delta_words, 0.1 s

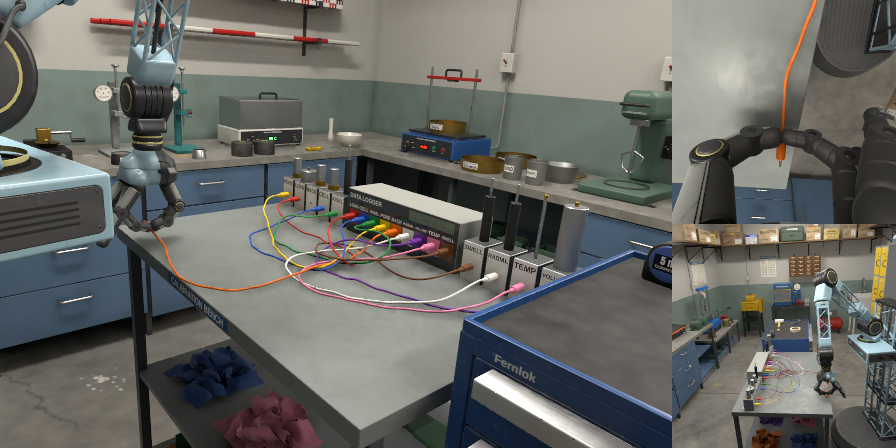R -383 362 1065, -2 100 -2, -72 -3 -69, 0, tips 0 -14 158, 30 109 170, 0 7 160, -30 107 170. Base. Camera 1242, 2 29 96, 100 -6 0

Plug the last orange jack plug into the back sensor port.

R up 1t500505497i500496502m500493496r500492505 B500500500
